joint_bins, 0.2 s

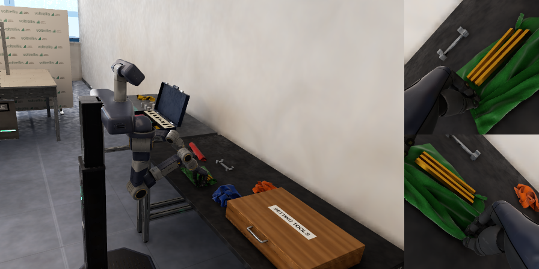R joints -72 14 63 110 -12 -80 -3, 455 -101 867, 0 0 -100, 99 12 0, 0, tips 15 38 126, 22 52 126, 4 49 126, -12 47 122, -28 49 109. L joints 47 49 -92 105 22 -73 50, 486 108 869, 0 0 -100, -99 14 0, 0, tips 14 -46 125, 21 -53 126, 3 -48 126, -12 -47 121, -28 -49 110. Torso joints 597. Base. Camera -312 -1577 1799, 43 83 -35, 90 -43 8

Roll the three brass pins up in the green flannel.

128 128 128 128 128 128 128 1 129 132 126 127 126 127 128 126 127 128 128 128 128 128 128 128 128 128 128 128 128 128 0 128 128 128 128 128 128 128 128 128 128 128 128 128 128 128 128 128 128 128
